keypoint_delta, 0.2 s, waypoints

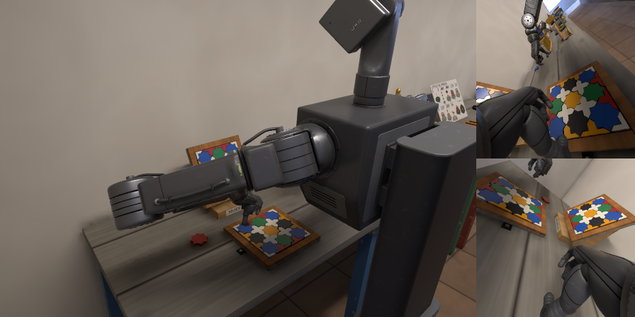R 268 627 1127, 0 100 -1, -99 0 -11, 31, tips 13 9 92, 13 70 92, 6 36 62, -8 34 56, -18 33 50. L 45 592 836, 1 100 1, -50 1 -87, 32, tips 12 -8 92, 13 -70 92, 6 -36 62, -9 -34 55, -18 -33 50. Base. Camera 695, 0 41 91, 100 0 0

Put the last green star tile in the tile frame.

R500500500496500500505500500t500501499i500500500m500500500r500500499l500500500 L395483500501500493498501505t500500500i500500501m500500500r500500500l500500500 B500500500
